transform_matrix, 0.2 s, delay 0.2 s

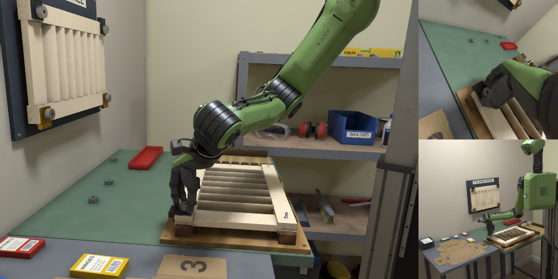R 331 -460 63, 0 0 -100, -47 -88 0, 32, tips 15 24 124, 24 72 126, 6 69 125, -10 40 66. Base. Camera 850 -65 364, -82 -53 -23, -55 83 4
matrix: 0.883 -0.468 -0.003 0.331 -0.468 -0.883 0.003 -0.460 -0.004 -0.002 -1.000 0.063; gripper: 0.032; thumb: 0.015 0.024 0.124; index: 0.024 0.072 0.126; middle: 0.006 0.069 0.125; ring: -0.010 0.040 0.066
base: 0.000 0.000 0.000

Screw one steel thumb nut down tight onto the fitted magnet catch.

matrix: 0.982 -0.190 0.001 0.332 -0.190 -0.982 0.013 -0.461 -0.001 -0.013 -1.000 0.062; gripper: 0.031; index: 0.023 0.070 0.125; ring: -0.010 0.040 0.065
